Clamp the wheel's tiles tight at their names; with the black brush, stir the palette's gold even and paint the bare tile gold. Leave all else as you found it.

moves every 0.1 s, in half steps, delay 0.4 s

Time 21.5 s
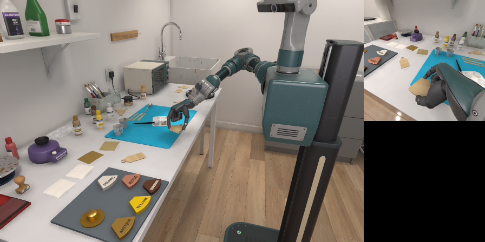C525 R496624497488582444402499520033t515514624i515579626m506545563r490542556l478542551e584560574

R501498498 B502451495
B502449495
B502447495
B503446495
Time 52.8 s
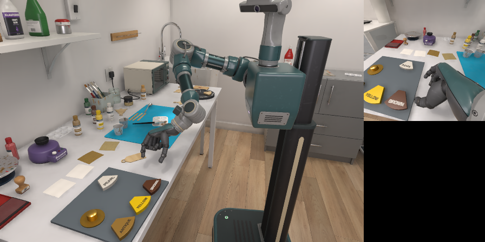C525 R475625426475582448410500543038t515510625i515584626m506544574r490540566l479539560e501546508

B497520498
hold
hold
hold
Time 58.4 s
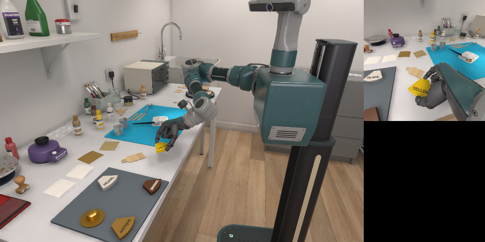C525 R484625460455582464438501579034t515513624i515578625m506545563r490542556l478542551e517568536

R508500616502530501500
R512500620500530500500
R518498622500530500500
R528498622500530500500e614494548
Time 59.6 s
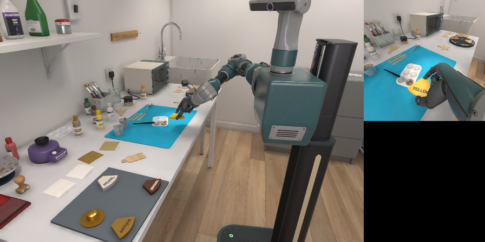C525 R497625533443582497496501600034t515513624i515578625m506545563r490542556l478542551e575568569

R526498615500528500500e554508491
R524498614500528500500e542504491
R524500614502528501500e530504493
R524498614502528501500e522504494
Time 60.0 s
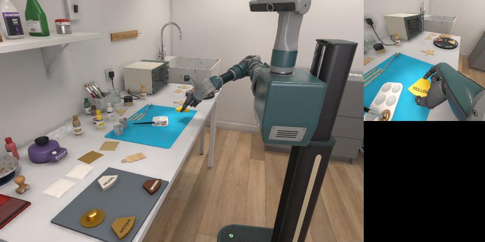C525 R504625561444582512521500598034t515513624i515578625m506545563r490542556l478542551e597570568

R526498615500526500500t502511499r500501500
R526498615500526500500
R526498615501526498500
R523498615503524500500
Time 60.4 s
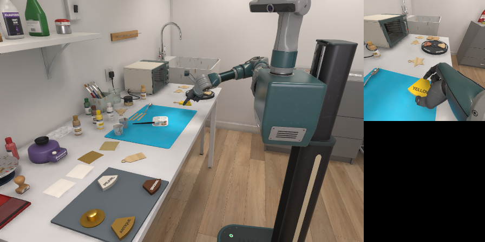C525 R509625587447582523540500592034t515513624i515578625m506545563r490542556l478542551e604571567

R523498615502522501500
R523498615502522501500
R524496614500522500500
R524496614500520500500
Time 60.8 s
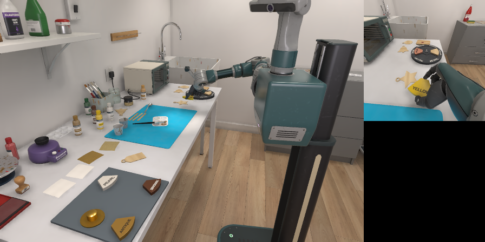C525 R514625609452582531554500584034t516513624i515578625m506545563r490543556l478542551e605570567

R523498612503518500500
R524504608503514500500
R519514584500510500500
R515526554
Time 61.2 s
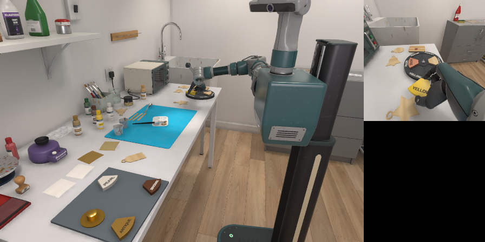C525 R519625634457582538567501574034t516513624i515578625m506545563r490543556l478542551e600569568

R508524523
R504512505503500500500
hold
hold
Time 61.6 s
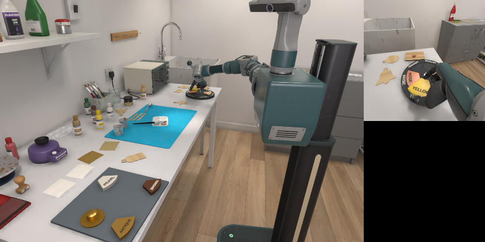C525 R524629656461582541573501568034t516513624i515578625m506545563r490543556l478542551e588569569

hold
hold
hold
Rt500511499
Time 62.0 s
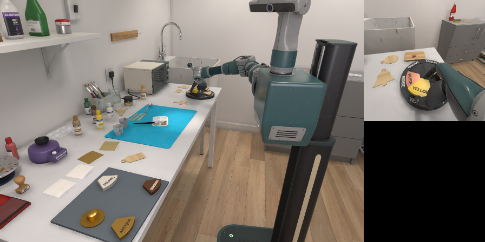C525 R524630657461582542573500568034t516513624i515578625m506545563r490543556l478542551e587569569

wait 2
R500510497500502500500
R500522497500504500500
R500522497
R502514497
R502504497
hold
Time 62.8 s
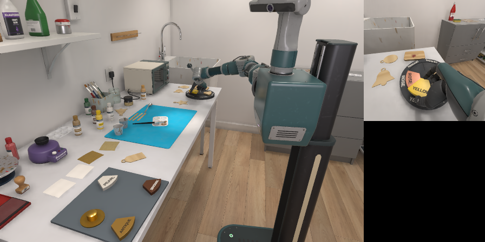C525 R524633657462582543574500567034t516513624i515578625m506545563r490543556l478542551e586570569

hold
Rt500505500i500494500
Rt500501500i500499500
Rt500499500i500501500
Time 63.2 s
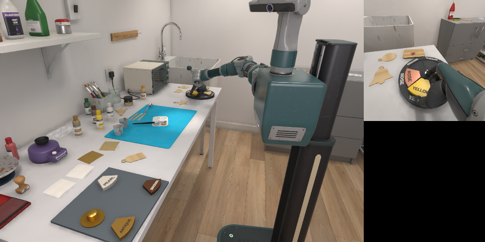C525 R524635657462582543575500567034t516513624i515578625m506545563r490543556l478542551e585570569

Rt500499500i500502500
Rt500498500i500502500
Rt500497500i500502500
Rt500499500i500503500m500499502r500499502l500499501
Rm500499506r500497503l500498504
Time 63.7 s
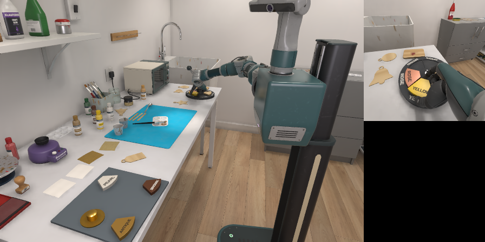C525 R524635657462582543575500567036t516511624i515579626m506545563r490543556l478542551e585570569

Rr500497504l501497504
R504498501m500500506r500499506l501499505
R508500503m500500506r500500505
R511500506r500499503l501500503
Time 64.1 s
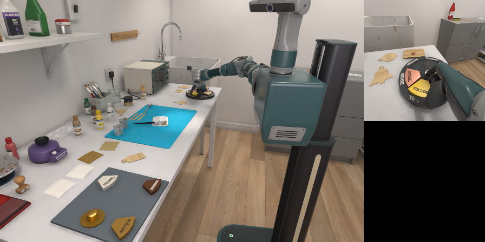C525 R524635657462582543575500567039t515510624i515583626m506544565r490542558l478541552e585570569

R512498504r500500502l500500502
R509498502r500500502
Rl500500501
Rt499501500
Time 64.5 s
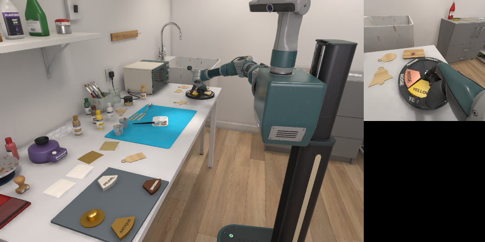C525 R525635659462582543575500567039t516510624i515583626m506544573r490540564l479539557e585570569

R501492496
R499486494
R499474494
R499462494
R494460478
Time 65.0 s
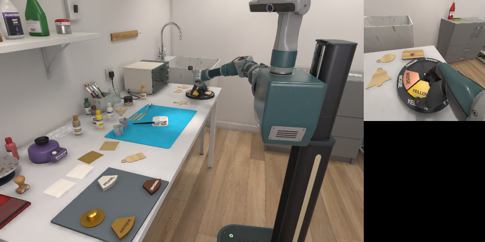C525 R526635659462582543575500567039t515510624i515583626m506544574r490540566l478539559e585570569

R485472451500496500500
R473480422502490501500
R466482402502486501500
R463482389500482500500
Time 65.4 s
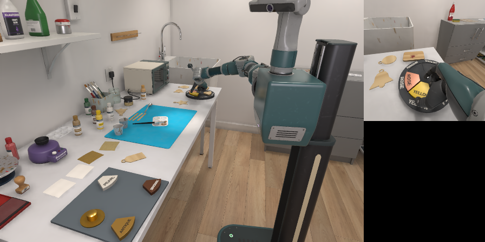C525 R525629658462582543575500567038t515510624i515583626m506544574r490540566l478539559e588569569

R461486385500478500500
R461492385500476500500
R460496387498474499500
R460500387497472500500
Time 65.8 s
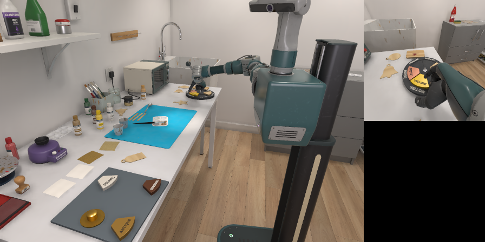C525 R519625641459582540569500572038t515510624i515583626m506544574r490540566l478539559e596569568

R461500385499472502500
R461500385500472500500
R461500385500470500500e492506501
R460500387500470500500
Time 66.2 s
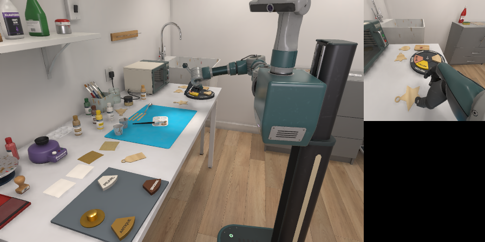C525 R510624617453582532555499583038t515510624i515583626m506544574r490540566l478539559e600568568

R460498387500468500500
R460498387500468500500
R462498388500468500500
R460498387497466500500
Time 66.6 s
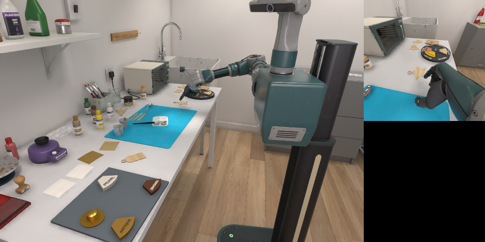C525 R502624593447582522537499593038t515510624i515583626m506544574r490540566l478539559e598569568

R460498387497466500500e459500504
R460500387500466500500e449498504
R459500389500466500500e443498502
R459498389500466500500e440500500
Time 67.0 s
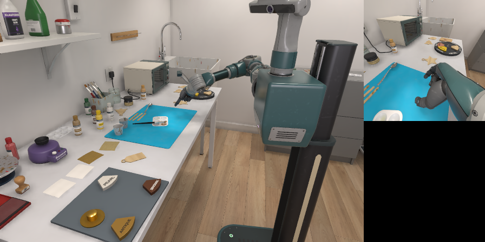C525 R493624569443582509515499599038t515510624i515583626m506544574r490540566l478539559e591569569

R460496387500466500500e435500496
R460498387500466500500
R460500387500466500500
R459500389500466500500e424498485
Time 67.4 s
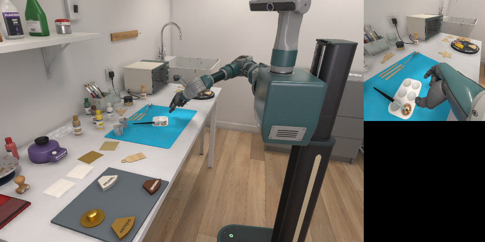C525 R484624545443582494490500599038t515510624i515583626m506544574r490540566l478539559e578569569

R459498389500466500500
R459496389500466500500
R460496387499468502500
R459498389499468502500
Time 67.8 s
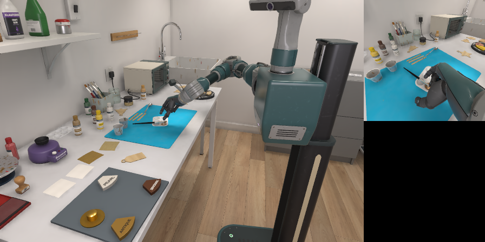C525 R476624520447582480466500594038t515510624i515583626m506544574r490540566l478539559e562570566

R459500389500468500500e421498455
R460500387500470500500e422498451
R460500387502470501500e424498445
R460504387500472500500
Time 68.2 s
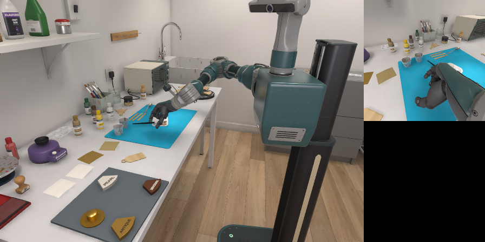C525 R467624496452582468444500583038t515510624i515583626m506544574r490540566l478539559e544570559

R457506387499472502500
R457510387499474502500
R459510389500476500500
R460510387500476500500
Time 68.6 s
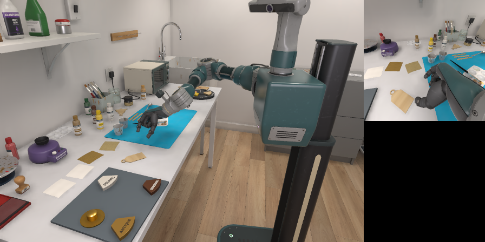C525 R459624475460582459429500570038t515510624i515583626m506544574r490540566l478539559e531570550

R460510387500478500500e446504419
R463510397500482503500
R466508412500486503500
R477506440500490500500
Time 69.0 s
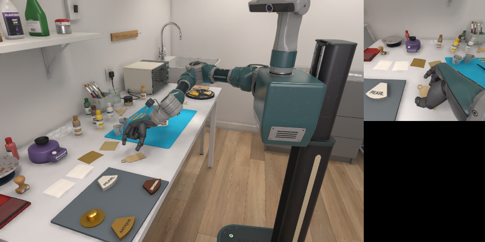C525 R450627448470582451416501554038t515510624i515583626m506544574r490540566l478539559e514572532

R490502473
hold
hold
hold
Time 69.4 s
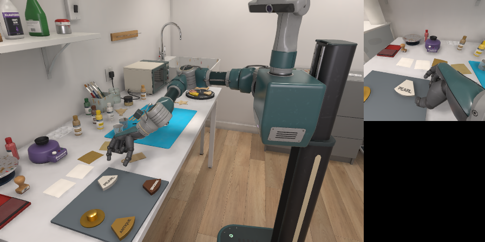C525 R442629427476582448409500542038t515510624i515583626m506544574r490540566l478539559e506573517

hold
hold
hold
hold
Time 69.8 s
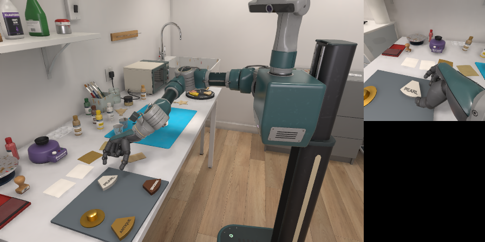C525 R442629426477582448409501541038t515510624i515583626m506544574r490540566l478539559e506574516

R503500500
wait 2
R501500498
hold
R495504486t500494500i500506500
R485514464
R481526453
R483534460
R490534477
